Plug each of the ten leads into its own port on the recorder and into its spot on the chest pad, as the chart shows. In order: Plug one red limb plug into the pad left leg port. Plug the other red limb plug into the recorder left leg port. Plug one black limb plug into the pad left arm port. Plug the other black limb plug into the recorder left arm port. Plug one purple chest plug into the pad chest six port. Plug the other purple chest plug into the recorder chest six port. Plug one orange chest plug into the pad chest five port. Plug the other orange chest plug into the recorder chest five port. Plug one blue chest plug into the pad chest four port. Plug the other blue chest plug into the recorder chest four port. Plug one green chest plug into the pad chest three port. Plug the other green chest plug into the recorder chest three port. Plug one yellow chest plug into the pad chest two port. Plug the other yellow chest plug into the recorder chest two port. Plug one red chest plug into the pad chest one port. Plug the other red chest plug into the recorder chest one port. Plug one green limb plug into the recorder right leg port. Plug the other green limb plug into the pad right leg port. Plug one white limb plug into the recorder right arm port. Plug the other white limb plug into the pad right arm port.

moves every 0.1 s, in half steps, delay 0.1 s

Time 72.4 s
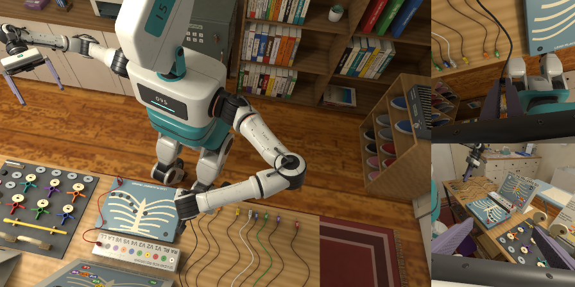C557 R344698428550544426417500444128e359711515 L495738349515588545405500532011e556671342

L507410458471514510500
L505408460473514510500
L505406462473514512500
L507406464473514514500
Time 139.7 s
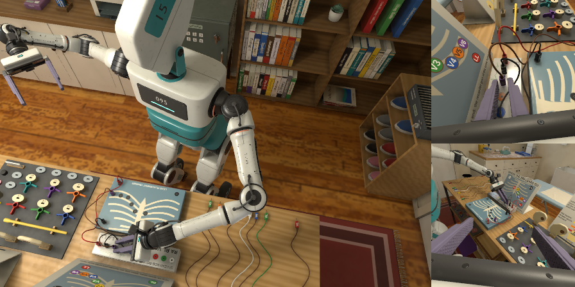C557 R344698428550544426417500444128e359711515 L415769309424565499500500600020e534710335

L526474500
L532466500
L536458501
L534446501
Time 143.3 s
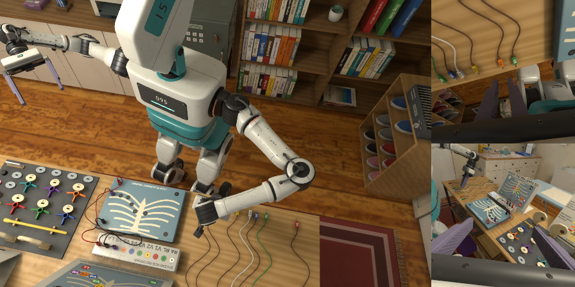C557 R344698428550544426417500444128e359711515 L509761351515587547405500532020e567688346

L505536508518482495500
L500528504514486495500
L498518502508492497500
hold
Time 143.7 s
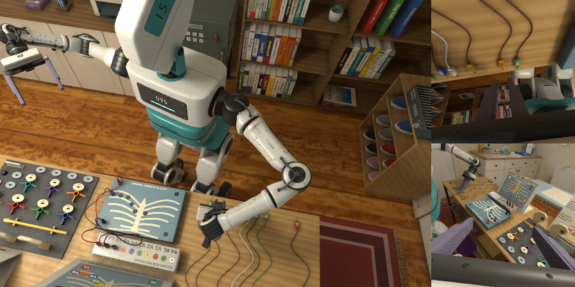C557 R344698428550544426417500444128e359711515 L510768353512579560402500520020e566692345

L500502500
hold
hold
L500512500504500500500
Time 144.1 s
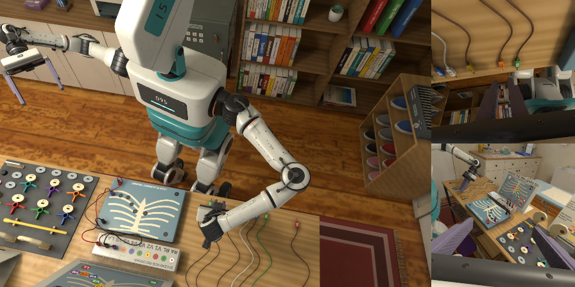C557 R344698428550544426417500444128e359711515 L510768353512579561402500519020e565692345

L500526500510498499500e483508489
L500540502514498497500e475510484
L498546500514498497500e471520484
L500544500508500499500
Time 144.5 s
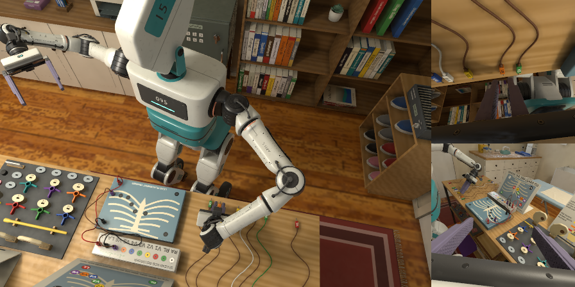C557 R344698428550544426417500444128e359711515 L510775353512573567402500518020e562694343

L500536500504500500500
L500524500
L500516500
hold
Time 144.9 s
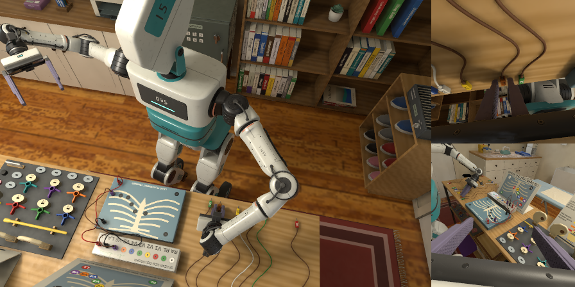C557 R344698428550544426417500444128e359711515 L510782353512571570402499518020e558698341

hold
L500500500498500500480
hold
hold
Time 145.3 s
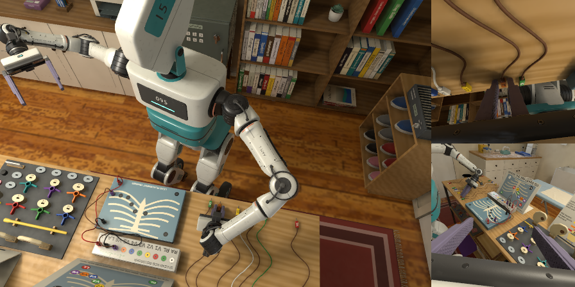C557 R344698428550544426417500444128e359711515 L510782353512571569402500518019e558698341

hold
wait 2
L500488504
L501474508
L503452512
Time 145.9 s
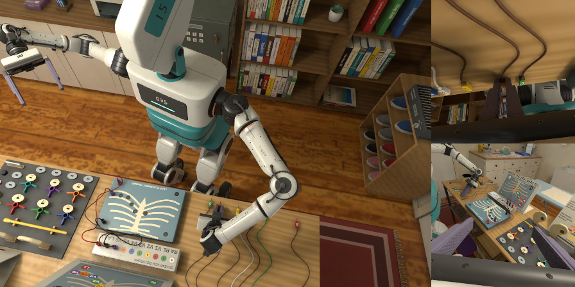C557 R344698428550544426417500444128e359711515 L510782353512572569402500518011e558698341

L503430514
L503416510496502500500
L504410504492506501500
L503408490484510503500
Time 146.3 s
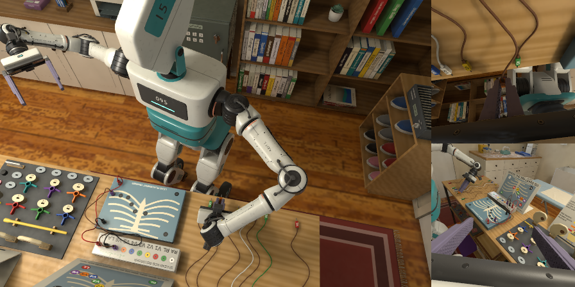C557 R344698428550544426417500444128e359711515 L511768356512573567402500519011e564693344

L502410478478512504500
L500412470473514506500
L499414464471514508500e511466511
L499414462469514510500e507462511
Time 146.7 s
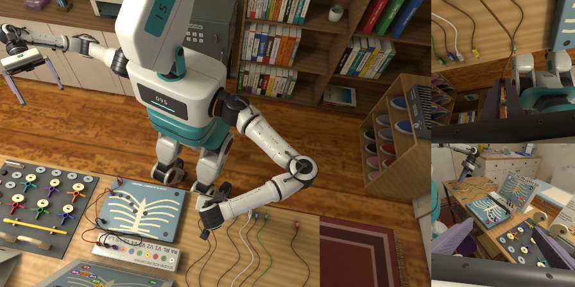C557 R344698428550544426417500444128e359711515 L511748352514584552404500527011e569686348

L499414464469516510500
L499414464471516512500
L497412464471516512500
L497410466471516512500
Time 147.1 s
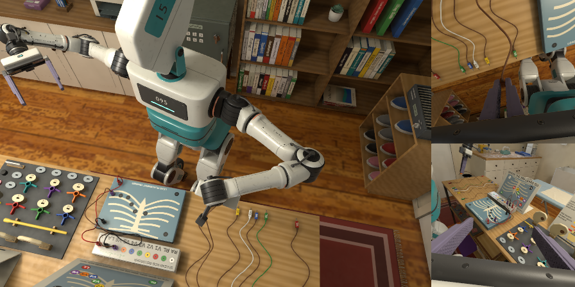C557 R344698428550544426417500444128e359711515 L511729343511595529407499538011e572679351

L496410470471514514500e507464515
L496408472471514516500e510458521
L498406472471514516500e510458523
L496408472471516516500e510464523
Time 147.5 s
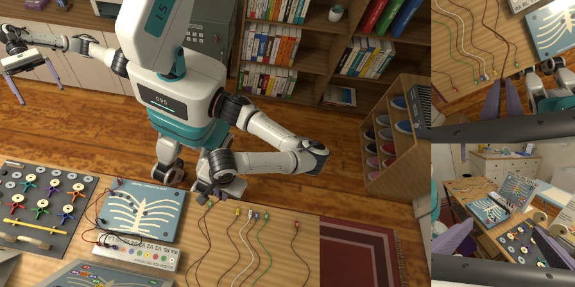C557 R344698428550544426417500444128e359711515 L510708336503600506412499548011e573672354

L494408473473516516500e508470521
L494406473473514518500e507474519
L494404473472514520500
L496404474472514520500
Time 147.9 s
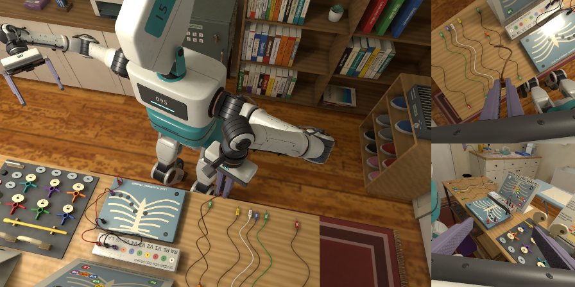C557 R344698428550544426417500444128e359711515 L509688330489598485419500558011e575665358

L496406474474514520500
L494416477477514518500
L495428484481512517500
L497450488487508511500
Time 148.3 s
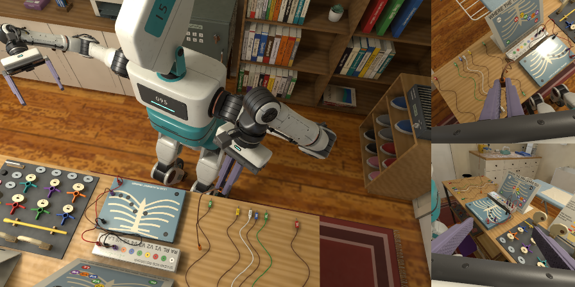C557 R344698428550544426417500444128e359711515 L508667325472591469426500567011e575662360

L497472492491504507500
L498488496
hold
hold
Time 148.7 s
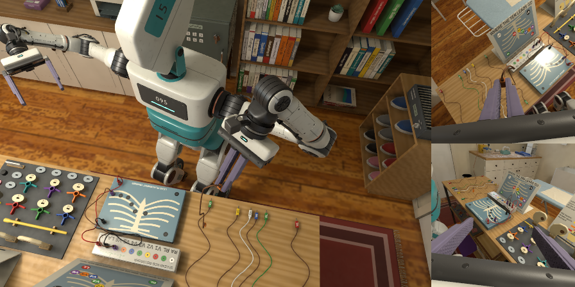C557 R344698428550544426417500444128e359711515 L507660323465587464428500570011e575661360

hold
hold
hold
hold
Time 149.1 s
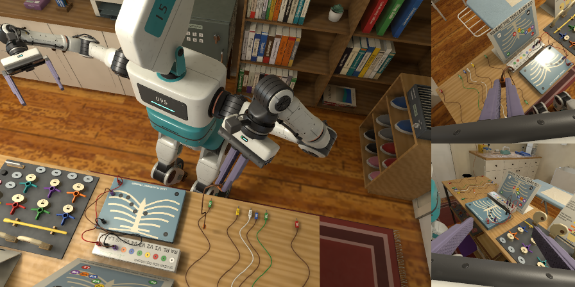C557 R344698428550544426417500444128e359711515 L507660323466587464428500570011e575661360

hold
hold
hold
hold
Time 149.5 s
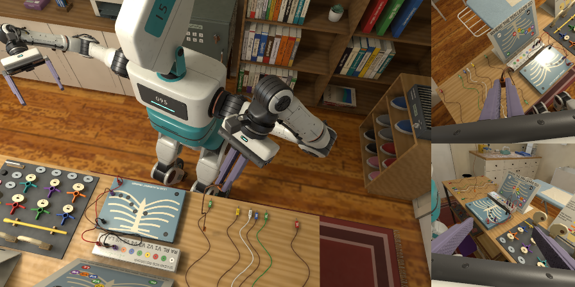C557 R344698428550544426417500444128e359711515 L507660323466587464428500570011e575661360

hold
hold
hold
hold
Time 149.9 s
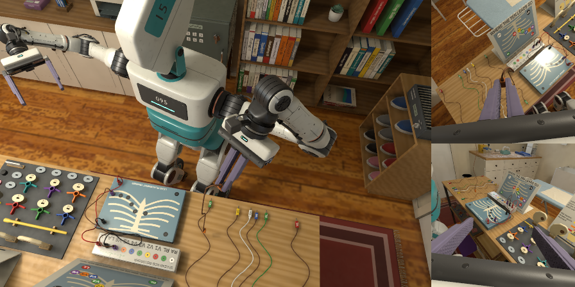C557 R344698428550544426417500444128e359711515 L507660323466587464428500570011e575661360

hold
hold
hold
hold
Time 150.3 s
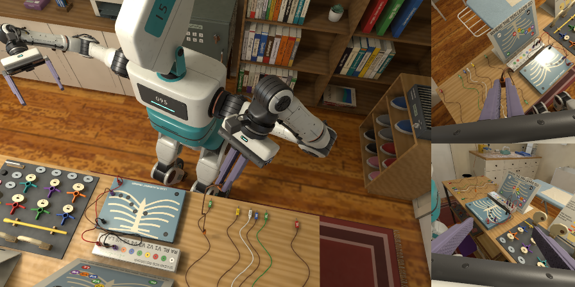C557 R344698428550544426417500444128e359711515 L507660323466587464428500570011e575661360

hold
hold
hold
hold
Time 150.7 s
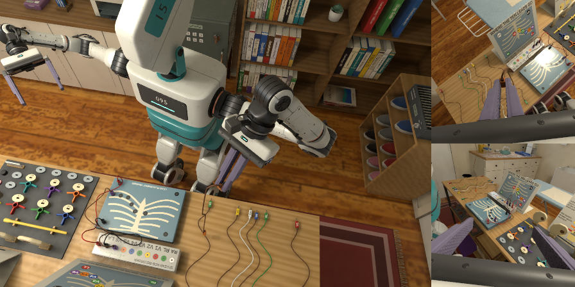C557 R344698428550544426417500444128e359711515 L507660323466587464428500570011e575661360

hold
hold
hold
hold
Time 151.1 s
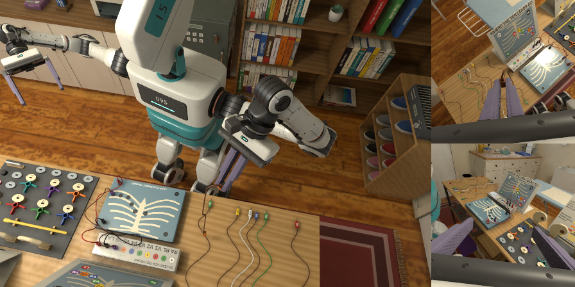C557 R344698428550544426417500444128e359711515 L507660323466587464428500570011e575661360

hold
hold
hold
hold
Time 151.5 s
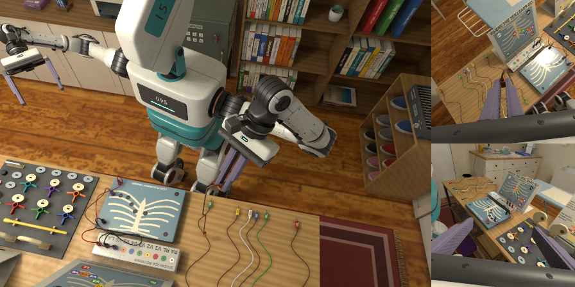C557 R344698428550544426417500444128e359711515 L507660323466587464428500570011e575661360

hold
hold
hold
hold
